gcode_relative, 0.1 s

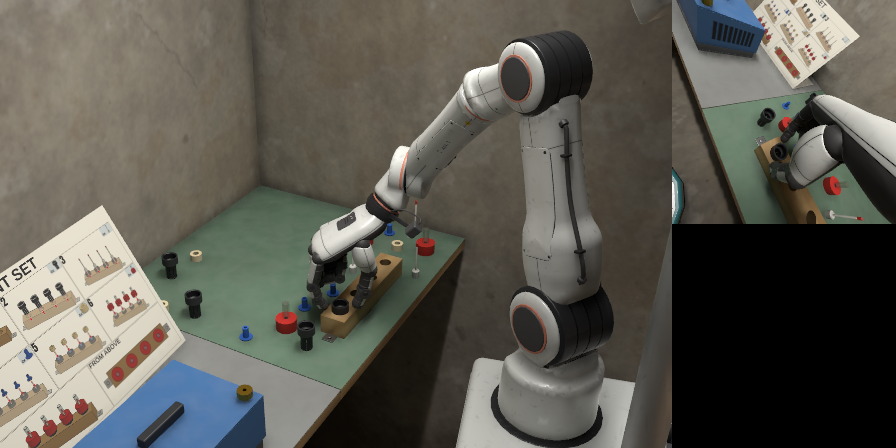R 456 -220 63, 0 0 -100, 93 36 0, 26, tips 21 33 177, 22 100 178, 9 62 97, -14 59 84, -31 57 76. Base. Camera 115 1012 959, 24 -84 -49, -96 -27 -1

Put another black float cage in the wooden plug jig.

G91 G1 X0.2 Y0.3 Z2.6 A0.0 B0.0 C0.0 S27.7
M100 (middle) 0.4 -0.3 1.2
